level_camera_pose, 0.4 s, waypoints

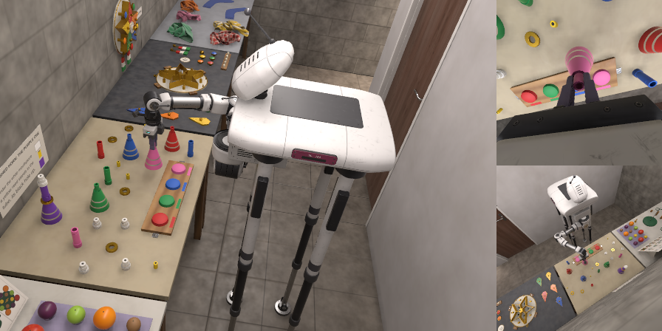R -281 1117 1431, -1 100 -1, 18 1 98, 17. Base. Camera 1301, 8 63 77, 99 -12 0
R430779608499600499518501598017 B500500500

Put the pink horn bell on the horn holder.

R446787621499600500520500598000
